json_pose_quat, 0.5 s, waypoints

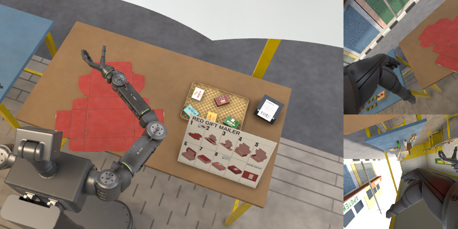R 665 73 1212, 81 41 42, -28 90 -34, 81, tips 13 -10 103, 18 89 104, 3 90 105, -11 90 102, -24 88 86. L 340 431 1149, 0 0 -100, -100 0 0, 81, tips 13 10 103, 18 -89 104, 3 -90 105, -11 -90 102, -24 -88 86. Base. Camera -225 -482 2533, 45 8 -89, 26 -96 4
{"right": {"position": [0.665, 0.073, 1.212], "rotation": [0.842, -0.222, 0.491, 0.039], "gripper": 0.081, "thumb": [0.013, -0.010, 0.103], "index": [0.018, 0.089, 0.104], "middle": [0.003, 0.090, 0.105], "ring": [-0.011, 0.090, 0.102], "little": [-0.024, 0.088, 0.086]}, "left": {"position": [0.340, 0.431, 1.149], "rotation": [0.002, 0.707, -0.707, 0.000], "gripper": 0.081, "thumb": [0.013, 0.010, 0.103], "index": [0.018, -0.089, 0.104], "middle": [0.003, -0.090, 0.105], "ring": [-0.011, -0.090, 0.102], "little": [-0.024, -0.088, 0.086]}, "base": [0.000, 0.000, 0.000]}

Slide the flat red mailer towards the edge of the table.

{"right": {"position": [0.698, -0.089, 0.981], "rotation": [0.311, 0.324, 0.889, 0.092], "middle": [0.003, 0.089, 0.105]}, "left": {"position": [0.340, 0.432, 1.148], "rotation": [0.001, 0.707, -0.707, 0.000]}}
